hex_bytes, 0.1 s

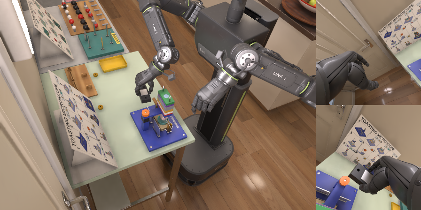R -9 809 747, -1 100 -1, -95 -1 -30, 23, tips 13 14 105, 12 61 105, 6 38 53, -8 35 47, -18 35 43. L 182 626 528, 0 100 0, 84 0 55, 33, tips 13 -8 105, 12 -70 105, 5 -37 62, -9 -34 56, -18 -33 50. Base. Camera 1046, 5 76 64, 100 -6 0

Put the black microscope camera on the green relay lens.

83E71176A8017FF79DE56800800800800800800800800800800800800800800800800800800800800800984800800800800800800800800800800800800800800800800800800
